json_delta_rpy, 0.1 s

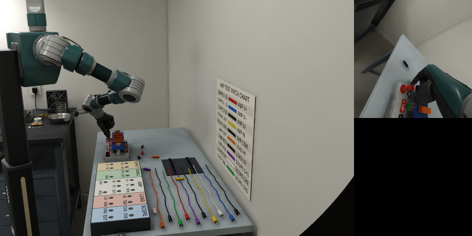R 385 68 66, 22 -22 -95, 70 72 0, 3, tips 16 34 124, 15 61 125, 7 45 63, -10 43 56, -22 42 50. Base. Camera -447 -1554 627, 61 75 -26, 78 -63 -1

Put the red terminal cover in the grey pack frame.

{"arm": {"position": {"x": -0.7, "y": -0.3, "z": -2.6}, "rotation": {"roll": -0.6, "pitch": 0.5, "yaw": 0.0}, "grip": 0.00}}
